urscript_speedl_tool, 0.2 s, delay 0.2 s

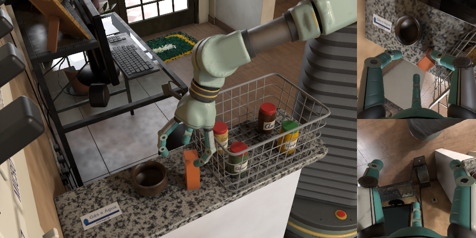R 255 406 1156, 0 100 0, -31 0 -95, 142, tips 0 -82 147, 71 41 147, -71 41 147. L -20 554 550, -31 95 -11, 16 17 97, 70, tips 0 43 146, 37 -22 147, -37 -21 146. Camera 683, -4 64 77, 100 5 0

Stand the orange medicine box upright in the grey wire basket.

speedl(in_tool([0.000, 0.000, 0.000, 0.00, 0.00, 0.00]), a=5) # right
rq_move(0) # right
set_thumb([0.000, 0.000, 0.000]) # right
set_index([0.000, 0.000, 0.000]) # right
set_middle([0.000, 0.000, 0.000]) # right
speedl(in_tool([-0.019, 0.010, 0.057, 0.00, 0.00, 0.00]), a=5) # left
rq_move(129) # left
set_thumb([0.000, 0.000, 0.000]) # left
set_index([0.000, 0.000, 0.000]) # left
set_middle([0.000, 0.000, 0.000]) # left
